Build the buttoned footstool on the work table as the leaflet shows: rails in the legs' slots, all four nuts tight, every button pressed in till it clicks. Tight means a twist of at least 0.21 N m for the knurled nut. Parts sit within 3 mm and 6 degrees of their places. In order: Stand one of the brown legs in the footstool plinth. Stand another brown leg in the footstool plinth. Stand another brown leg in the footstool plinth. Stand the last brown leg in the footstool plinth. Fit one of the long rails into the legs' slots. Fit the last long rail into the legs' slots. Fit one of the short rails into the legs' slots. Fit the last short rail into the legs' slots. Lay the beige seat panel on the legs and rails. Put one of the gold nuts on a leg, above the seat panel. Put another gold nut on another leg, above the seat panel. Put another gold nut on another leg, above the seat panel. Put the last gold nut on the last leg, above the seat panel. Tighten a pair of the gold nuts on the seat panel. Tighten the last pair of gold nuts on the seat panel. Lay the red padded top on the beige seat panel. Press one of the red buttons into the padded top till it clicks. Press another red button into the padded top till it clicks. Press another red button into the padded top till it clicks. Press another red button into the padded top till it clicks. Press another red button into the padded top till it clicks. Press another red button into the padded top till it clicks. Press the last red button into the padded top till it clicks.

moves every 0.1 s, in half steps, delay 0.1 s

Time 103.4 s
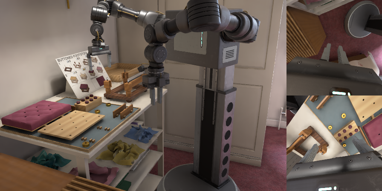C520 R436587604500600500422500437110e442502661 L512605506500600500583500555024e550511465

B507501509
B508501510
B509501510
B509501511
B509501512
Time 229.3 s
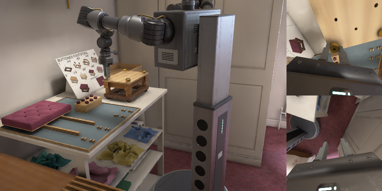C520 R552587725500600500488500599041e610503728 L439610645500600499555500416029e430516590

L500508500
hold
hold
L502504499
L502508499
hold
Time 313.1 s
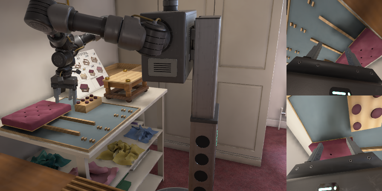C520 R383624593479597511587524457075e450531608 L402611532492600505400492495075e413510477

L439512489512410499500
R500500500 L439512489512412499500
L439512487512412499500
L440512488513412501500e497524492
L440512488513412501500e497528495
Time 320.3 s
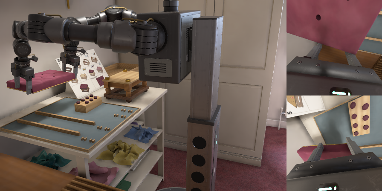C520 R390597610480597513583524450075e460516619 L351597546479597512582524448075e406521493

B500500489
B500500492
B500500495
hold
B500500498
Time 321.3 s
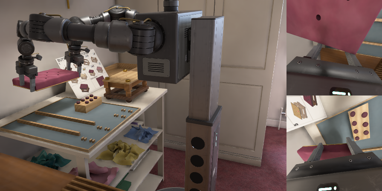C520 R395597619481597514580524445075e466516623 L352597557480597513579524444075e404521501

B500500486
B500500484
B500500483
B500500483
B500500483
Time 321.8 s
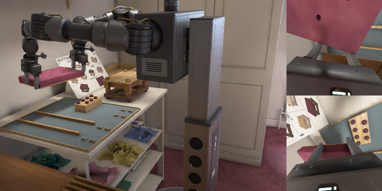C520 R400597627481597515577524440075e471516628 L354597568481597515576524439075e402521509

B500500484
B500500485
B500500487
B500500488
B500500490
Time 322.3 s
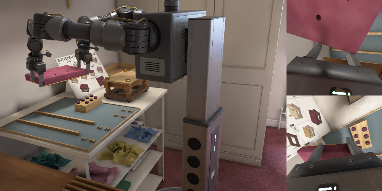C520 R405597634482597516573524436075e477516631 L356597578482597516572524435075e401521516

B500500492
B500500495
hold
B500500498
B500500496
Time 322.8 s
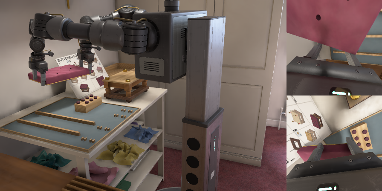C520 R407597637483597517572524435075e478516632 L357597581482597516571524434075e401521519

B500500492
B500500488
B500500486
B500500485
B500500484
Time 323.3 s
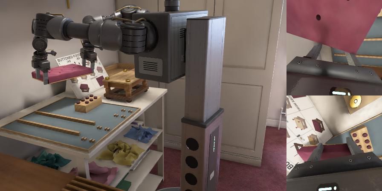C520 R411597642483597517570524433075e481516634 L359597588483597517569524432075e401521523

B500500484
B500500485
B500500487
B500500489
B500500492
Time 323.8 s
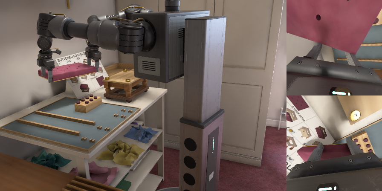C520 R418597649484597518566524429075e488516638 L362597598483597517565524428075e400521532

hold
hold
hold
R502498496 L516496508
R511498502500498503500 L528496512502496499500
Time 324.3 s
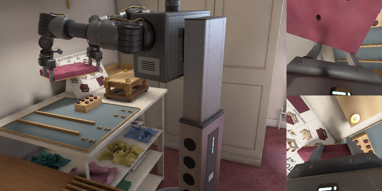C520 R419597650484597518565524428075e489516639 L363597599484597518564524427075e400521533

R526498509500496503500 L544498518503494500500
R538498515498496501500 L560498519503494500500e499486496
R550500519498494501500 L574500521502492499500e504480502
R559500525498492501500 L588500524502490499500e509478513
R566502527498492501500 L594502526502490499500e512482521
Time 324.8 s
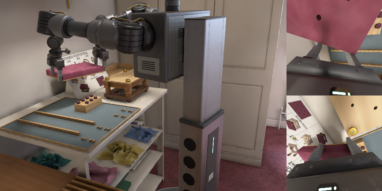C520 R429598655483597518569524432075e497514650 L375598602483597517568524431075e400519532

R568502530498492501500 L598500528502490499500e517478527
R567502529498490501500 L598500528502490499500e519480531
R567500529498490501500 L597500527502488499500
R568500528498492501500 L598500528503490500500
R568502528498492501500 L600500530503490500500e532480546
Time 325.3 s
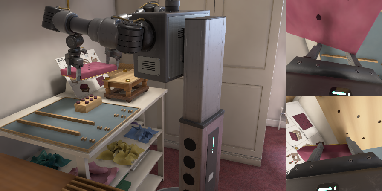C520 R447599665482597516574524438075e514512666 L399599607481597515574524437075e404515538

R568502528498492501500 L600502530502488499500e540476553
R568502528498490501500 L600500530502490499500e544478555
R567502526498490501500 L598502528502490499500e548482557
R566502527498492501500 L598500528503488500500e552480556
R564502525498490501500 L598500528503488500500e561476559
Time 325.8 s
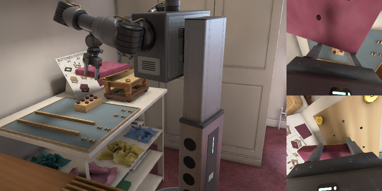C520 R468601676480597515580525445075e537512679 L425601614479597513579525444075e416510554

R567502526498490501500 L597500530502488499500e563484558
R567502526498492501500 L598500531502490499500e561496555
R566502524498492501500 L598502531504490499500e562502554
R562504525498490501500 L594504529504488499500e571492552
R557506521497490500500 L587506527503490500500e573490549
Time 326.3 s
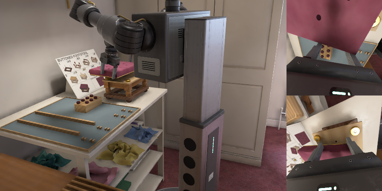C520 R486602685478597513584525452075e558514685 L449602620478597511584524451076e432507568

R548508515497494500500 L576506525503492500500e563498541
R539508510498496501500 L559506522503492500500
R522506504500496500500 L542506517
R510504498 L526504513
L514500510
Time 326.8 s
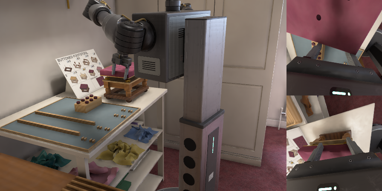C520 R496604690478597512586525456075e568516686 L462604623477597510586525455076e443508575

L507498507504498499500
hold
L506496508
R496498491
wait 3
R496506491 L506504508
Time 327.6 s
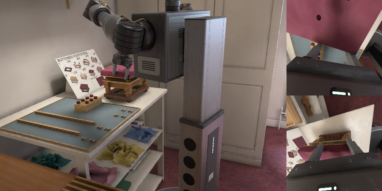C520 R496605690478597512586525456075e568516686 L462605623478597510586524455076e443509575

R496514491497500502500 L506514508
R494518492 L506518508503496500500
R494518492498498501500 L506518508
R493518490 L503516508
R495516489 L503516508
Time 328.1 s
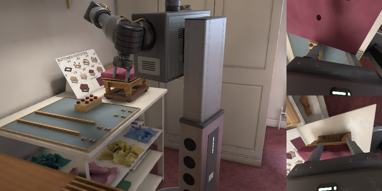C520 R496610690478597512587525457075e568519687 L462609623477597510586525455076e443512576

R496510488 L505510507
R496502488498500501500 L505502507503498500500
R497498492 L502496503
R502498499 L500496500
R503498505 L498496494
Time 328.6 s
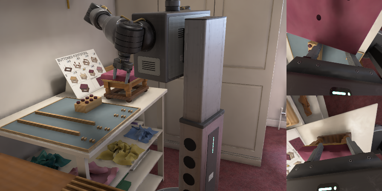C520 R496611690477597511587525457075e568520687 L462611623477597511586525456075e443513576

R506498508e504494499 L495498489
L494498492
R501498502
hold
hold
R502488499 L499490498
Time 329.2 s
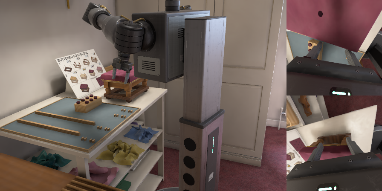C520 R497611691477597511587525457075e569520687 L461611621477597511586525456075e441513575

R503476498 L498480497500500500460
R513458494498498497500 L487470492499500498460
R525446487498496494500 L475466486498500497460
R543436477498494490500 L458470478499500496472e463470468
R557434470494492485500 L445480470498500494500
